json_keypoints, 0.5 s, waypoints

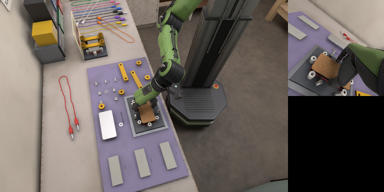R 474 -475 53, 1 1 -100, 26 -96 -1, 37, tips 15 10 124, 15 79 125, 7 45 62, -11 43 56. Base. Camera 811 -482 728, -51 0 -86, 0 100 1
{"arm": {"points": [472.5, -476.8, 173.0, 466.1, -447.4, 53.3, 481.3, -502.8, 52.7], "thumb": [14.7, 9.7, 124.5], "index": [14.8, 79.1, 125.3], "middle": [6.5, 45.2, 62.5], "ring": [-10.7, 42.6, 55.9]}, "base": [0.0, 0.0, 0.000]}

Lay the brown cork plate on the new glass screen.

{"arm": {"points": [471.9, -476.9, 168.5, 467.5, -454.6, 48.8, 478.7, -495.5, 48.3], "thumb": [15.4, 18.8, 123.6], "index": [16.0, 70.9, 124.4], "middle": [6.6, 44.4, 63.0], "ring": [-10.7, 42.6, 55.8]}, "base": [0.0, 0.0, 0.001]}
